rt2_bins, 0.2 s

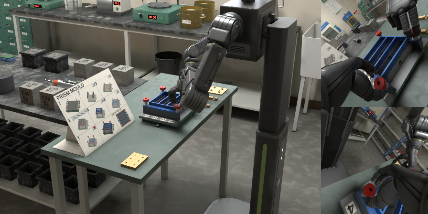R 343 -89 931, 0 0 -100, -41 91 0, 38, tips 12 14 104, 20 65 105, 5 64 105, -8 34 55, -18 32 50. L 344 90 932, -1 0 -100, -95 31 1, 39, tips 13 -14 105, 20 -65 105, 5 -65 105, -8 -34 55, -18 -33 50. Base. Camera -555 1891 1815, 44 -80 -41, -88 -48 -1

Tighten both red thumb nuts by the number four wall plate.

0 128 128 122 128 128 128 159 128 129 128 128 126 128 128 126 128 128 128 128 128 128 128 128 128 122 128 128 129 156 128 127 128 128 130 128 128 129 128 128 128 128 128 128 128 128 128 128
